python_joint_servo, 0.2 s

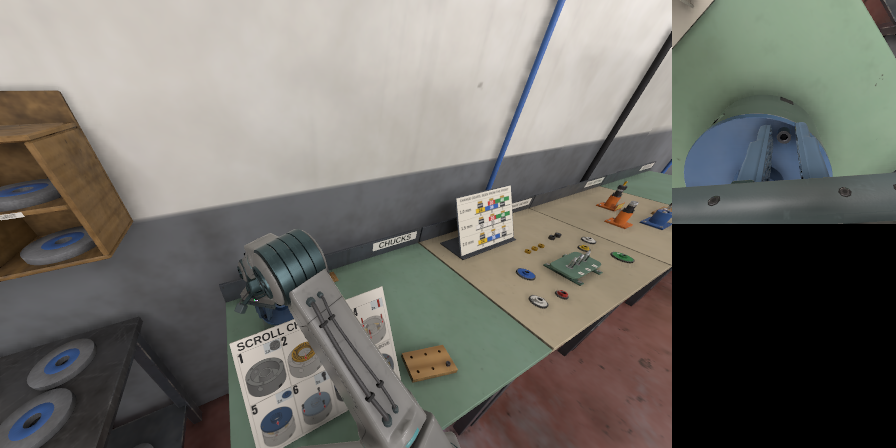R joints -42 46 -7 87 7 47 48, 523 352 91, 0 0 -100, 27 96 0, 21. Torso joints 600. Base. Camera 13 144 774, 85 -6 -53, -7 -100 0
arm.servo_j([-0.731, 0.809, -0.122, 1.521, 0.118, 0.814, 0.838])
arm.gripper.move(0.021)
torso.move(0.600)
base.move(0.000, 0.000, 0.000)

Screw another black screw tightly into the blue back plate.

arm.servo_j([-0.643, 0.806, 0.010, 1.522, -0.010, 0.809, 0.406])
